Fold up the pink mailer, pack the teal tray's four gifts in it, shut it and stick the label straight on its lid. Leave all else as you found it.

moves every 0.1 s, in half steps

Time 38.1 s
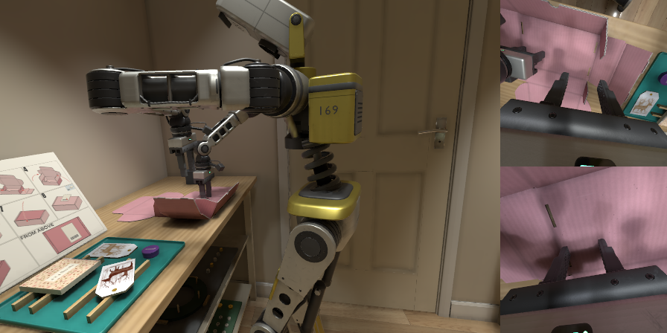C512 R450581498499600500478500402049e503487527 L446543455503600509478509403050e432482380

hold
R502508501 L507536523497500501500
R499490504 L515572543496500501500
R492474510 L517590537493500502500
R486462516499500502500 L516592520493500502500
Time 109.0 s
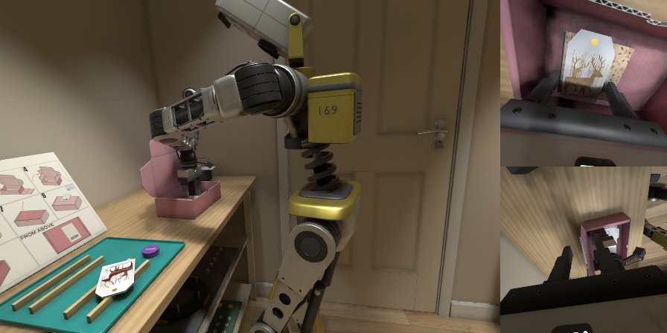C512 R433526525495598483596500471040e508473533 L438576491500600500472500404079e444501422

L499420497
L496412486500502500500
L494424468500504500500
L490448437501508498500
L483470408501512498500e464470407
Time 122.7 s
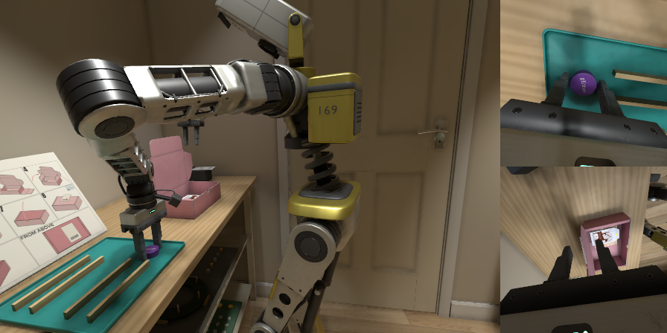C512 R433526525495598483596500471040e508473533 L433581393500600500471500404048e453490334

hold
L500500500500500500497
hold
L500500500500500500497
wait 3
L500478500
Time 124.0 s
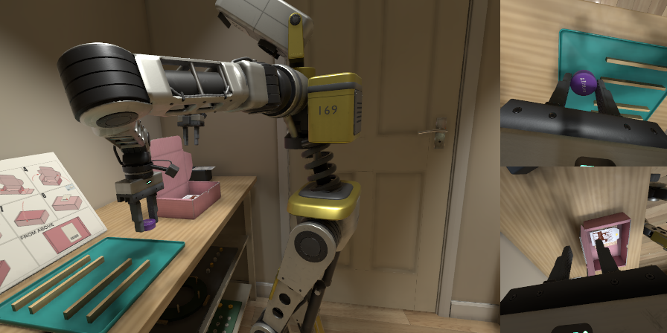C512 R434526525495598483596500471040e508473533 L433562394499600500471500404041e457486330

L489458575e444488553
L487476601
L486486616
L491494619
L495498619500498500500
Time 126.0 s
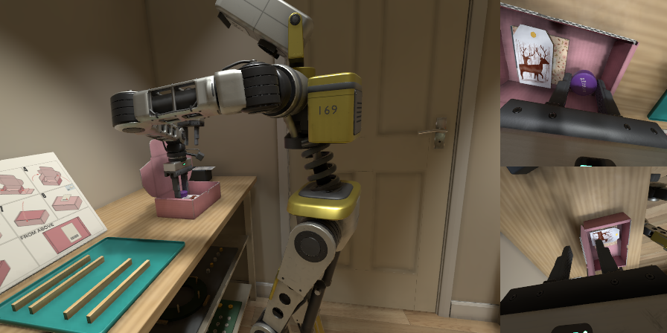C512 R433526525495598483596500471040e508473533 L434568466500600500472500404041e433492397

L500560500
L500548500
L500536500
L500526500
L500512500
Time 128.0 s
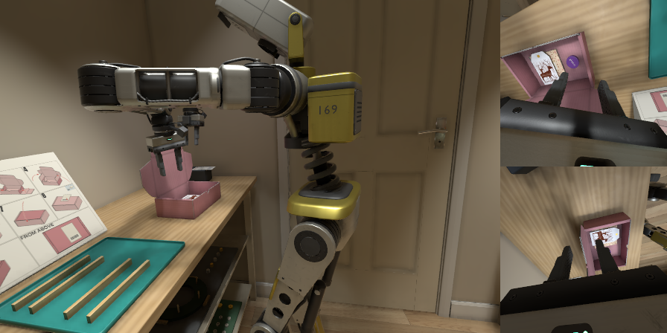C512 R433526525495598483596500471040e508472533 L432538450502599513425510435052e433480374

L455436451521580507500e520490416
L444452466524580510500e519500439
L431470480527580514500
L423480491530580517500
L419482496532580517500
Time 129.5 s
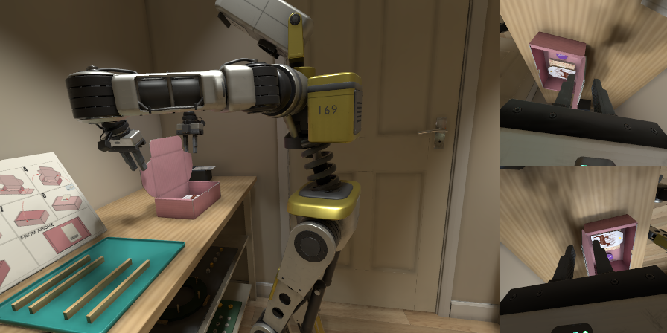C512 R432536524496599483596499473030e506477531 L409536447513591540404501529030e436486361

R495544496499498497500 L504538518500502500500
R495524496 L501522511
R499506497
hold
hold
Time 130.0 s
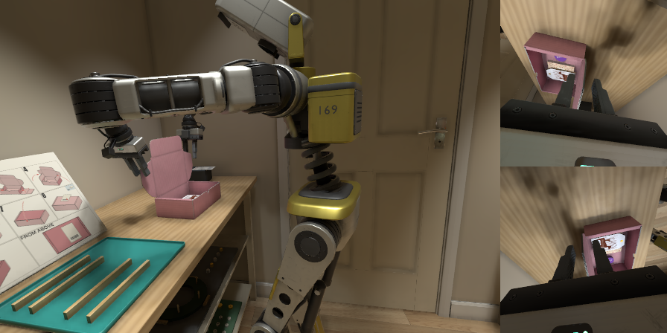C512 R432541523497598483596498473030e505481530 L409540449514591540405501530030e435488364

R499500502500500500496 L500500500500500500496
hold
R500500500500500500496 L500500500500500500496
hold
R500500500500500500496 L500500500498500499496
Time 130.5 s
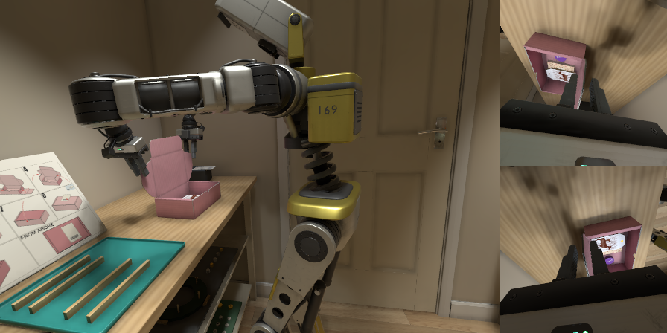C512 R431541524497598483596498473018e505481530 L409540449514591540405501530018e435488363

hold
R500500500500500500496 L500500500500500500496
hold
R500500500500500500496 L500500500500500500496
L500500500
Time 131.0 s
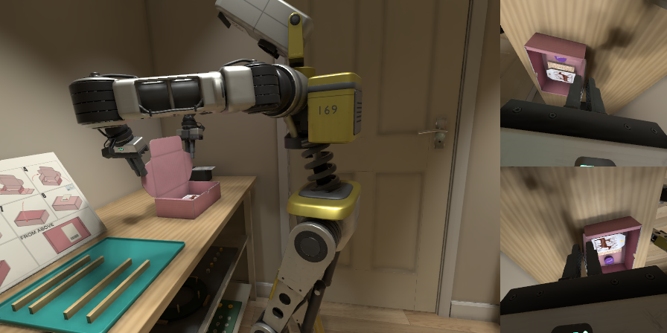C512 R431541524497598483596498473010e505481530 L409540449514591540405501530010e435488364

R500500500500500500497 L500500500500500500497
hold
R500500500500500500497 L500500500500500500497
hold
R503500499500502500500 L502500501500498500500
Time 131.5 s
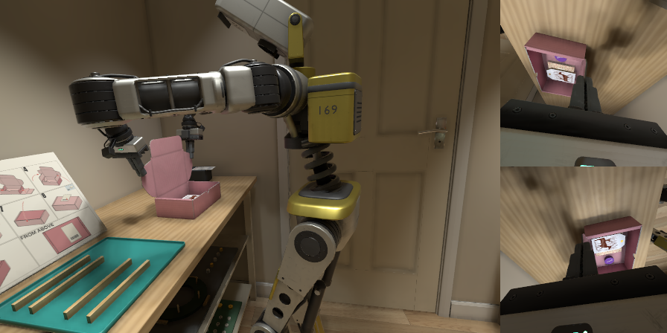C512 R431541524497598483596498473002e505481530 L409540449514591540405501530002e435488364

R510500497501518503500 L509500499501482503500
R517500493501536503500 L518500498501464503500
R524500487501556503506 L526500498501444503506
R525500481500570500500 L530500500500430500500
R525500477500576500500e530474523 L534500505501424498500e506486489
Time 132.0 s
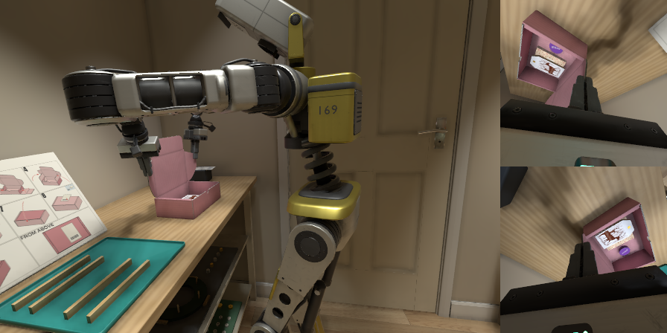C512 R437541521488598488573501432002e513478538 L415540449492591542402499483002e438487357

R522500472499580497500e513480511 L533500509501422498500e497490508
R521500469498580499500e514474507 L533502515500422500500e491504526
R518502466501578503500 L533504520501422503500
R517504463500580506500 L535506522504420506500
R516508459501582511500 L536510525509420511500
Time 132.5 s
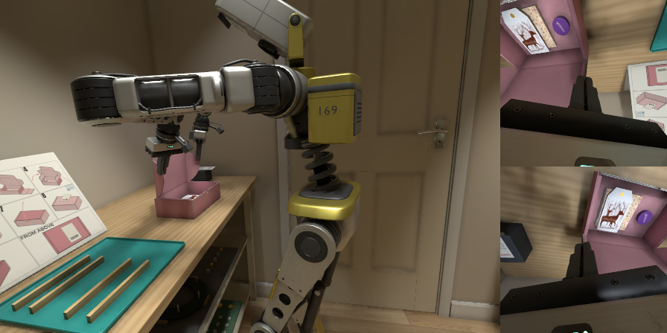C512 R442541512478598501505502400002e518471541 L424541453461588526441498419002e435487365

R515512461499576515500 L534514524511426517500
R518516466497560520500e499484496 L533520520514440520500
R519522475497542522500e504492501 L530524512514458522500
R522526484499524521500e508502507 L527528503513480524500
R523528489504510520500 L524530498510494527500
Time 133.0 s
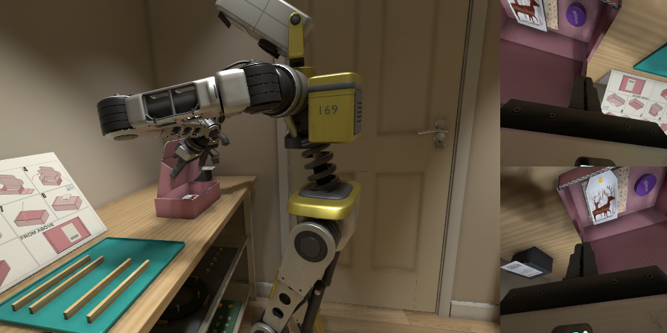C512 R447546504459590513464498407002e519468541 L432545456433573517479503402002e433495385

R523532493506500521500 L523534495507500528500
R520532496506498519500 L519534494506504525500e507528523
R518528498504498514500 L516530495506504521500
R511522498501500509500 L511524498504502514500
hold
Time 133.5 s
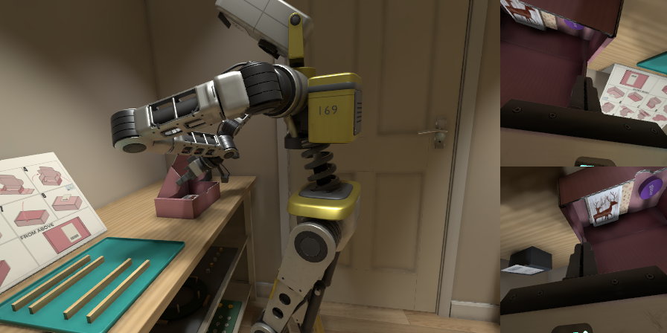C512 R452552503444581517466496406002e522474544 L437551455419555521477504403002e434502391

hold
hold
R500504500499500497540
R500504500499500497540
R499500502501500498540
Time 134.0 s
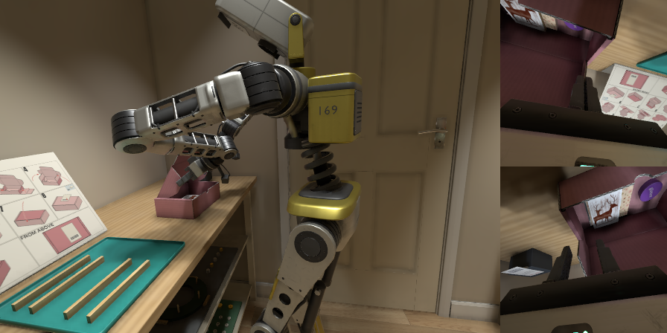C512 R452553503445582516466496406042e522474544 L437551455419555521477504403002e434503391

R497498501501500498528
hold
hold
R507486498
R528452493501496498500e518460502
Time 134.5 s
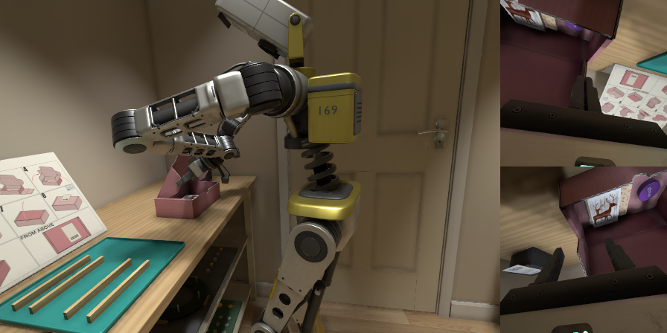C512 R452551503445582516466496406070e522473544 L437551455419555521477504403002e434502391

R540422488505488491500
R530410487512470479500
R515406486515454469500
R503404486517446463500
R493414483517438462500
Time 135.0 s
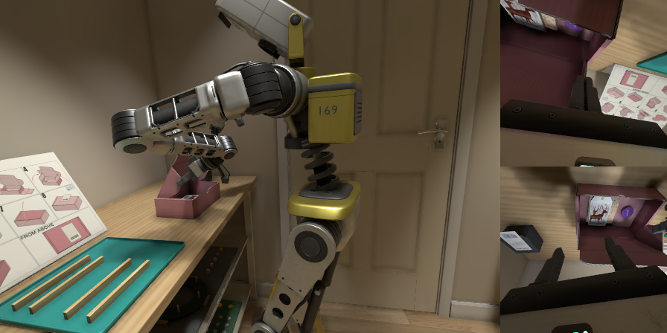C512 R459527499459591511498511401070e529453542 L437551455419555521477504403002e434503391

R474436476514432465500
R457464472511428468500
R437488468510422472500
R426502464507420475500
R423506465506420477500e415532433
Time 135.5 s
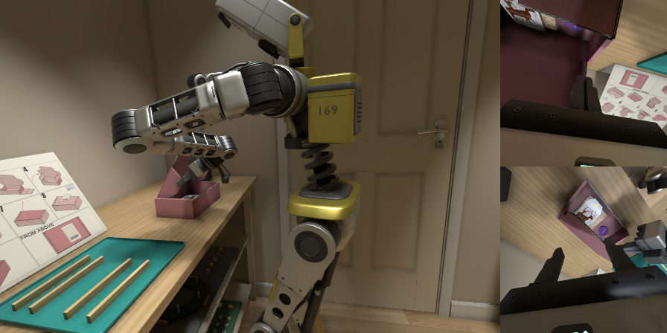C512 R444518490487599500572510431070e513455531 L437551455419555521477504403002e434503391

R427508467505422479500
R440508471505432480500
R465514478505448487500
R500520483502472494500
R525524489
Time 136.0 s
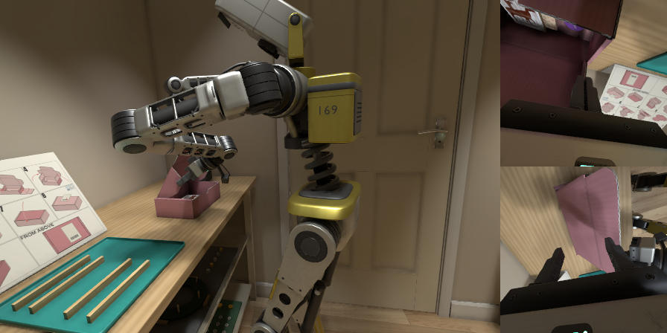C512 R434521483501600500596499471070e499463515 L437551455419555521477504403002e434502391

R532524494
R532526492e512494519
R530532491
R526538492
R519544494
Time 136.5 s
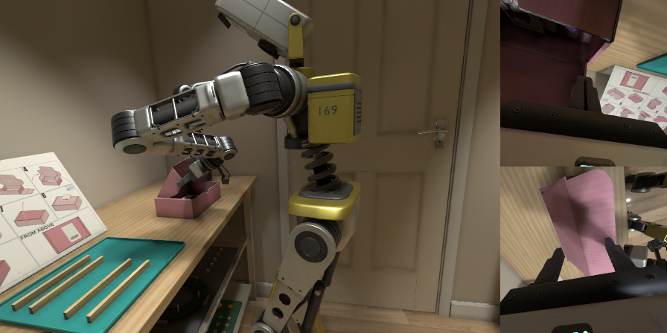C512 R442529481500600500596500471070e502463521 L437552455420556522477504403002e434503391

R511548498
R504548499
R499540502
R497526501
hold
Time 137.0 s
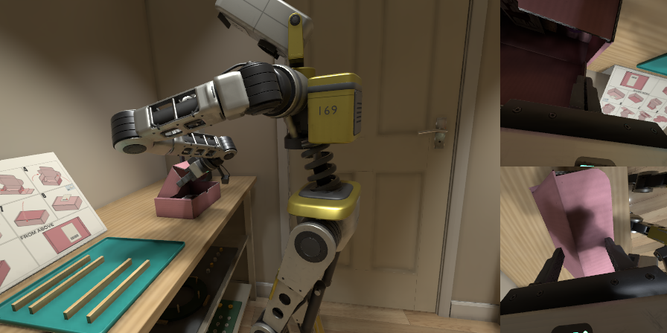C512 R443538480500600500596500471070e501468522 L437552455420556522476504403002e434503391

hold
L500500500500500500512
hold
hold
hold
hold
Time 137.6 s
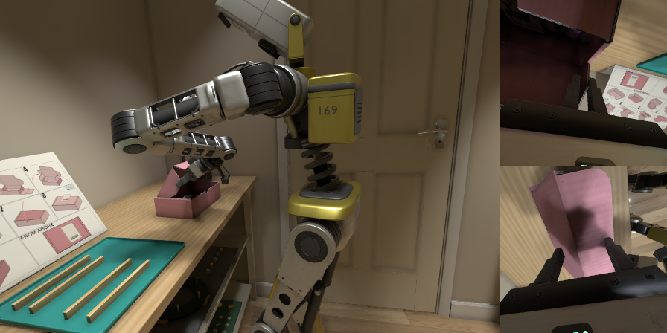C512 R444538480500600500596500471070e501468522 L437552455420556522476504403014e434503391

L516488495
L536476489
L522494484502508494500
L493528478504518489500e494482437
L476548473503524486500
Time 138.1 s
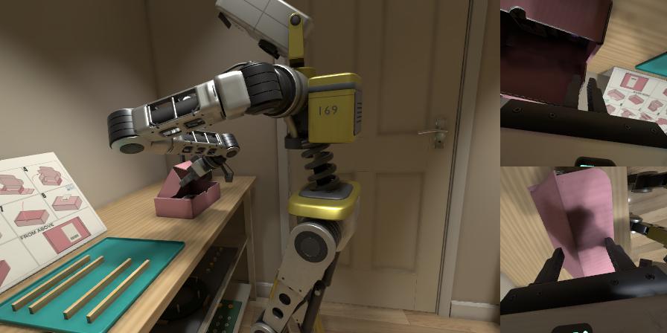C512 R444539480501600500596499471070e501468522 L440552452424559528470507405014e434501385

L475550474503526484500
L484536480502516488500
L492514491
hold
L500502500500500500500
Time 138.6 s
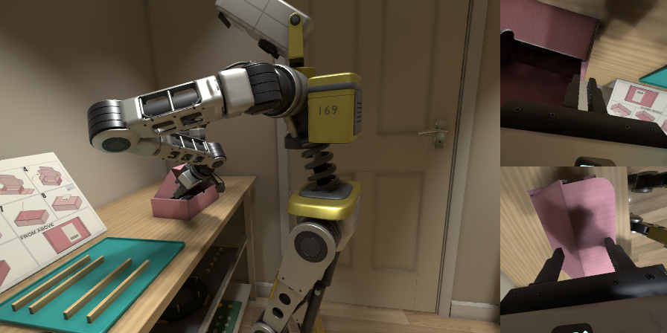C512 R444539480500600500596499471070e501469522 L437559448433563538459511409014e435499372

hold
hold
L486510497500504500500
L474520495500506500500
L480526497
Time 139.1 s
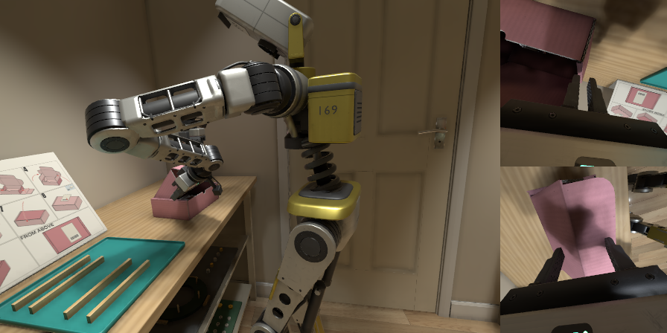C512 R444539480500600500596500471070e501469522 L435561447433563539457511410014e435498369

R497504503 L494530500
R485514501502502501500 L500520500e500506506
R473526499502506501500
R473530499
R480530502500502506500
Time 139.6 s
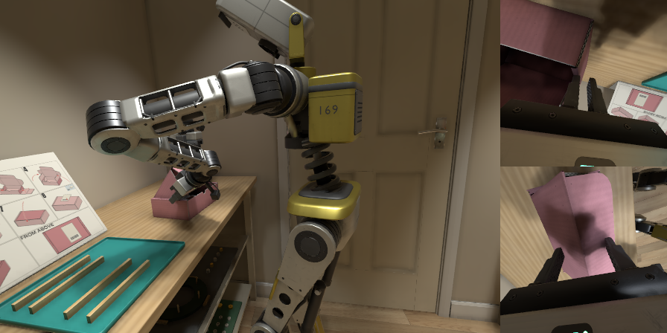C512 R441542480501600501595499469071e498471519 L433563448433561541457512411014e436499369

R487528502504500514500
R494526500504500518500e504490506
R501528498506502521500e509490511
R508530496507502522500e510494514
R510532497507500522500e509494511
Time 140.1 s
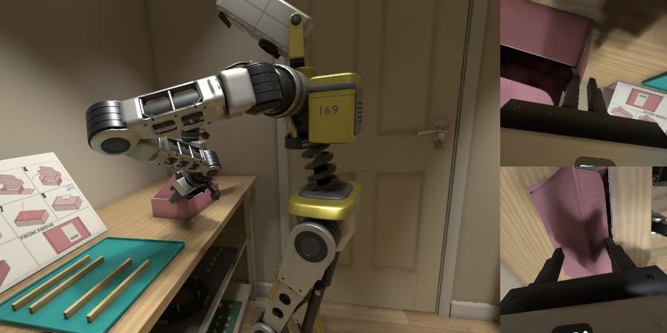C512 R441549480488599505594513469070e500471521 L433563447433561541457512411014e436499369

R507532498506500521500e504494506
R504532499506500519500
R503528499506500519500
R502526501506500515500
R500522500502500511500
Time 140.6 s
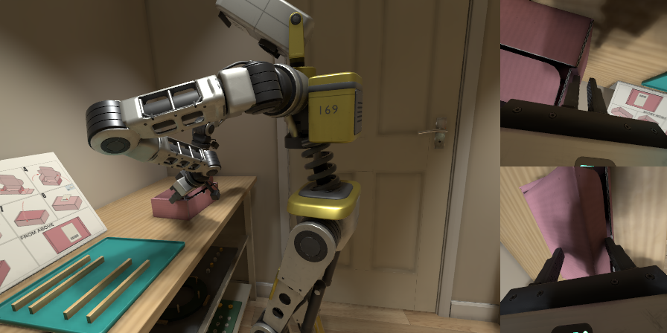C512 R444557479471595510590531470070e500470522 L433563447433561541457512411014e436499369

R500518500501500509500
R500516500
R497512501501500503497
R497508501502500501509
hold
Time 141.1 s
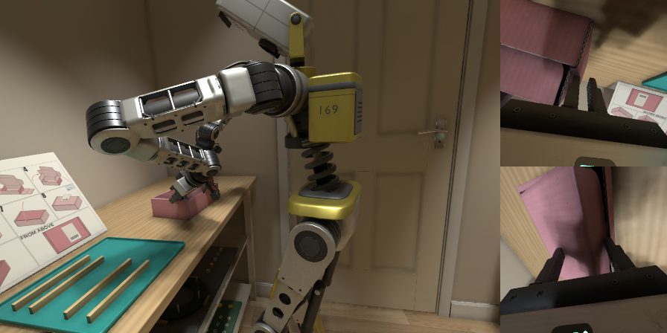C512 R445560479465593512588537470069e500472522 L433563447433561541457512411014e436499369

hold
hold
hold
L497502501500500500500
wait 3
L500500500500500500500
hold
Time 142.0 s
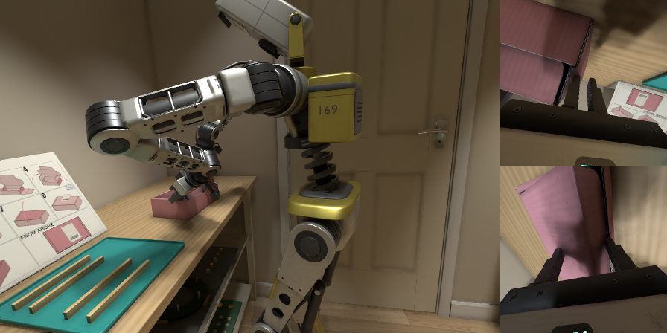C512 R445560479466593512588536471071e500472522 L433563447432561542456513411014e436499368

hold
L499502502
hold
R505504498496500492514 L500502500500500500514
R519506494493500483500
R524512491491500476500
R519514494493500472500
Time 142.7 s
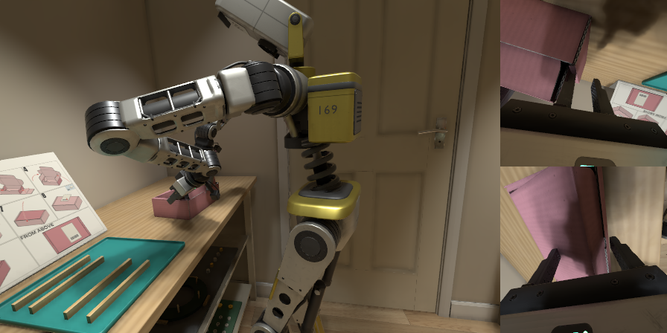C512 R447561478475596508591526469085e500473522 L433563447432561542457513411028e436499368

R512516496491498471500 L508496494495502496500
R508518496491498471500 L524484485494502494500
R506518496492500474500 L529474483493502496500
R503518497494500481500 L520474486491506495500
R503516497496500488500 L504480493489512490500
